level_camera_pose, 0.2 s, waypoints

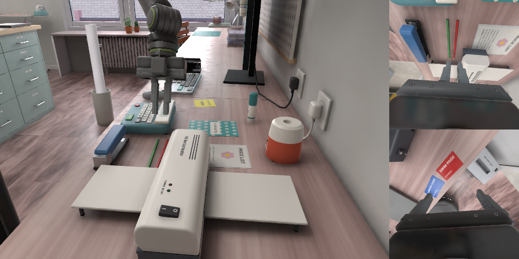R -356 244 -105, 0 100 0, -77 0 -63, 110. L -81 239 598, -5 91 -42, 99 0 -11, 15. Camera 1094, 0 44 90, 100 0 0
R411561224500600500423500437110 L480560399495591458599500489015

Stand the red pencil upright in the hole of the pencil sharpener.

L480561398495591458599500489015
